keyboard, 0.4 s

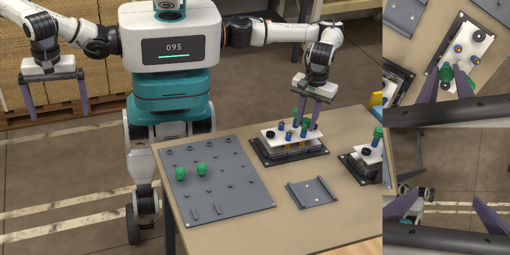R -354 736 950, 0 100 0, -99 0 -17, 128. L 380 882 1088, 0 100 -1, -84 0 55, 32. Base. Camera 991, 1 64 77, 100 -1 0

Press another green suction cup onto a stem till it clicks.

L> f6 x10
